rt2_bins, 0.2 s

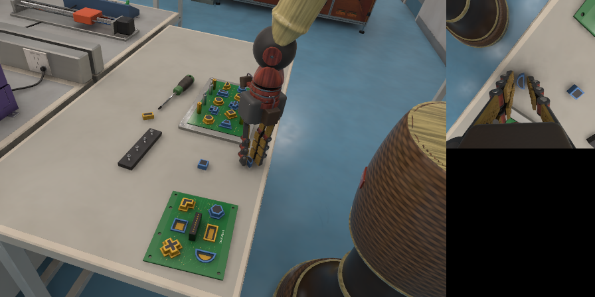R 471 92 26, 0 0 -100, 61 79 0, 25. Camera 335 660 531, 27 -71 -65, -90 -43 11

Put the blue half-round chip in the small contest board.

0 128 128 128 128 128 128 239
